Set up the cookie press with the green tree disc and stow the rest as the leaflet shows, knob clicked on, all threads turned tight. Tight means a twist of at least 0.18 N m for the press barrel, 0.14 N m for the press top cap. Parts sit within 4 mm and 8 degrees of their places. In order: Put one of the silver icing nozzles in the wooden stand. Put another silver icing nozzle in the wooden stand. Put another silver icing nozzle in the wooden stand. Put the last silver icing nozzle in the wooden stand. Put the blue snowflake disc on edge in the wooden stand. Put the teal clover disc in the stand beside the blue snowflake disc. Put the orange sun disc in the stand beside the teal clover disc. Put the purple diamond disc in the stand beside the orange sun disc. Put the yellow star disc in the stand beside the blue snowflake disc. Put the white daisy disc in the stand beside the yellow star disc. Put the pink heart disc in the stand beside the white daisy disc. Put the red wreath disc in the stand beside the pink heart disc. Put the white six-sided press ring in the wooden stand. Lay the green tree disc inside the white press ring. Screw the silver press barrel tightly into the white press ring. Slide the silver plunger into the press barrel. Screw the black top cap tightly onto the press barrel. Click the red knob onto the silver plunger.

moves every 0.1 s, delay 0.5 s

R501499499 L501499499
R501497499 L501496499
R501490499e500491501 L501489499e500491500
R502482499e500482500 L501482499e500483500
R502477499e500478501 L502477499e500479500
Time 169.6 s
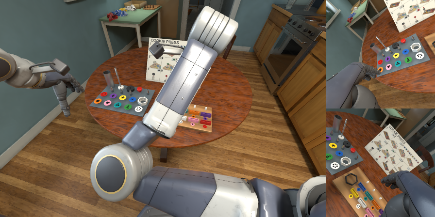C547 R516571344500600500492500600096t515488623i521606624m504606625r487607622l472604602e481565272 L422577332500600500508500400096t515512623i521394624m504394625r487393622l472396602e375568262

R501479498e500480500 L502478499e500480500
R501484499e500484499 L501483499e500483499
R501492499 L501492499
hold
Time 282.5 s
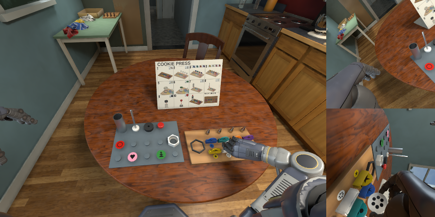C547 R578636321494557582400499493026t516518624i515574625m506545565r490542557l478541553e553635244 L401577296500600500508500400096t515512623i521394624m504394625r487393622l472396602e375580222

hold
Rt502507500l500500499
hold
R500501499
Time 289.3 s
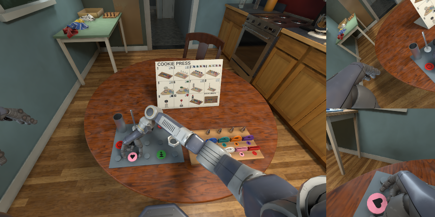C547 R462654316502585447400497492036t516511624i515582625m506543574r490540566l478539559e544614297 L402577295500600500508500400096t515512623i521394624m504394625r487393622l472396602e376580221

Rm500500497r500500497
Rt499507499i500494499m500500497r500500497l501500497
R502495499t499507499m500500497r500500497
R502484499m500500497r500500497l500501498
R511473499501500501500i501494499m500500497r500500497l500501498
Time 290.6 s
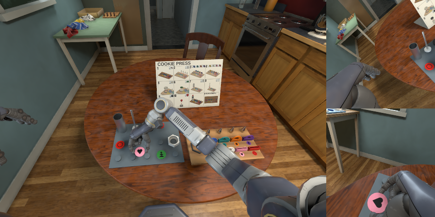C547 R479638317500590456400497493026t515518624i516575625m506544565r490541559l479540553e557618293 L402577295500600500508500400096t515512623i521394624m504394625r487393622l472396602e376580221

R562494500517500500500e546497472
R562496500518499501500e549492467
R562497499519499501500e542492460
R561498499520499501500e529497453
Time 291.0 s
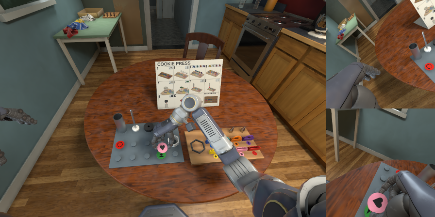C547 R505633318499597475400497492026t516518624i516575625m506545565r490542558l479541552e570623282 L401577295500600500508500400096t515512623i521394624m504394625r487393622l472396602e376580221

R559499498521499501500e512504451
R558501499522500501500
R558502499523500501500
R557504499523499501500
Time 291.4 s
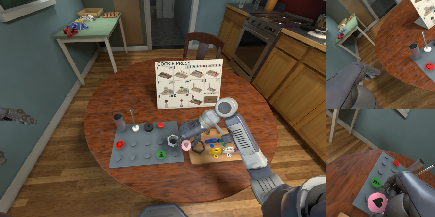C547 R532631319497600503400497492026t516518624i516575625m506545565r490542558l479541552e589621267 L401577295500600500508500400096t515512623i521394624m504394625r487393622l472396602e375580221

R557506499524499502500
R556507500525500502500e469513484
R555509500525500501500e468513498
R551512499524500501500t502506499i500493499e475510505
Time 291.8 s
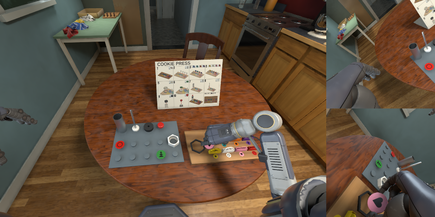C547 R557631320495593536400498491026t516518624i516575625m506545565r490542558l479541552e588625246 L401577295500600500508500400096t515512623i521394624m504394625r487393622l472396602e375580222

R545516499522500502500e484506507
R533517499517500501500e491504507
R518517500510500500500e493503507
R507513500e494502506
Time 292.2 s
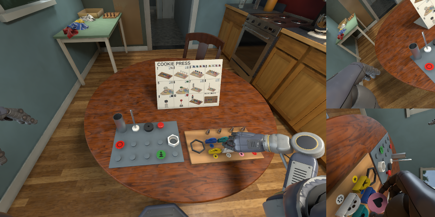C547 R581633321492573568401499490026t516518624i516575625m506545565r490542558l479541552e576630239 L401577296500600500508500400096t515512623i521394624m504394625r487393622l472396602e375580222

hold
R500501499500500500500
Rt499506500
hold
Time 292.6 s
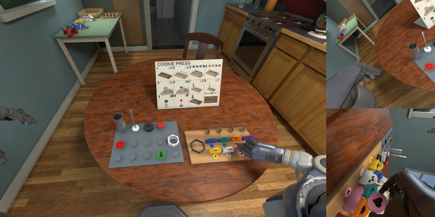C547 R596639322491553584401500490027t517518624i515575625m506545565r490542558l479541552e570632241 L401577295500600500508500400096t515512623i521394624m504394625r487393622l472396602e375580222

R500501500
R500503501
R500506501
R500509500
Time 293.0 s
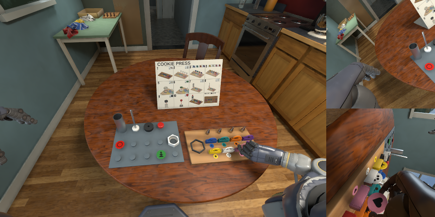C547 R596641322491553584401500489027t517518624i515575625m506545565r490542558l479541552e570632242 L401577295500600500508500400096t515512623i521394624m504394625r487393622l472396602e375580222

R500510499
R500509499
R500507499
R500505500e497501504
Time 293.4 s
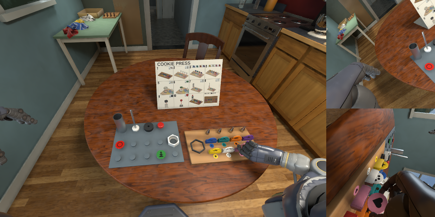C547 R596642322491553584401500490027t516518625i515574625m506545565r490542558l479541552e570633242 L401577295500600500508500400096t515512623i521394624m504394625r487393622l472396602e375580222

R501503500e497501505
R500502499
hold
Rt503507499i501494500
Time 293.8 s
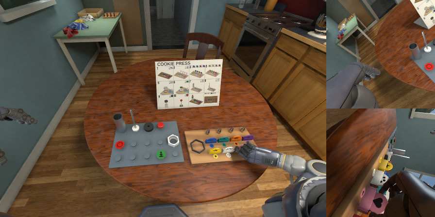C547 R596646322491553584401500489027t516518625i515574625m506545565r490542558l479541552e568633242 L401577295500600500508500400096t515512623i521394624m504394625r487393622l472396602e375580222

hold
Rt501504500i500497500
Rt500499500i500500499
Rt500498500i500501499
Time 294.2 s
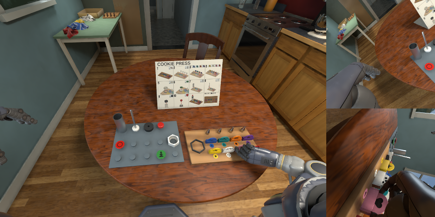C547 R596647322491553584401500490027t515518625i515574625m506545565r490542558l479541552e567633244 L401577296500600500508500400096t515512623i521394624m504394625r487393622l472396602e375580222

Rt500497500i500503500
Rt500496500i500504500
Rt501495500i500505500m500499502r500500502l500500502
Ri500504500m500499505r500498503l500499502
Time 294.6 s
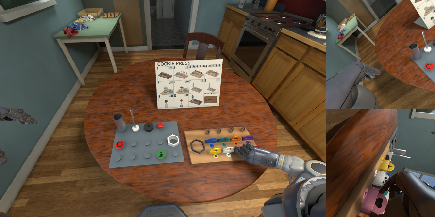C547 R596647322491553584401500490028t514517625i515575625m506545565r490542558l479541552e567633244 L401577296500600500508500400096t515512623i521394624m504394625r487393622l472396602e375580222

Ri500503501m500499507r500497504l501497503
Rt502497500m500500506r500498504l501498503
Ri501503501m500500504r500500502l501499503
R501494500t502497500r500500502
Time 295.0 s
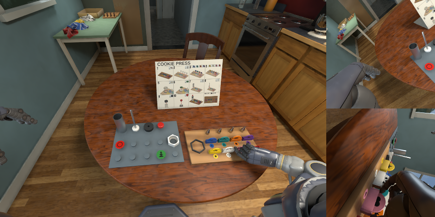C547 R596647322491553584401500490033t514513624i515579625m506544565r490542558l479541553e567633243 L401577295500600500508500400096t515512623i521394624m504394625r487393622l472396602e375580222

R501484499i501504500m500500501r500500502l500500502
R490479500495502499500i500501500
R471482502487507499500t500501500m500500501r500501502
R455487504481511500500t499501500i499499500l500501501
